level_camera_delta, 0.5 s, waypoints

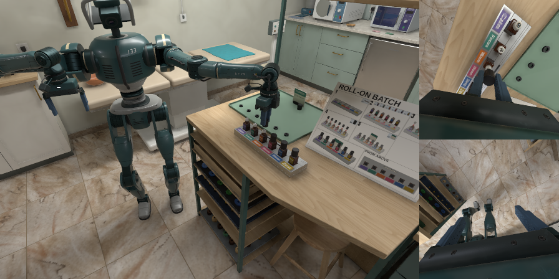R -572 454 837, 0 100 0, -97 0 -22, 110. L 212 546 854, 0 100 0, 64 0 77, 24. Base. Camera 685, -2 60 80, 100 4 0

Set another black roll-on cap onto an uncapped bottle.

R500500500 L499507500500499500476 B501500500
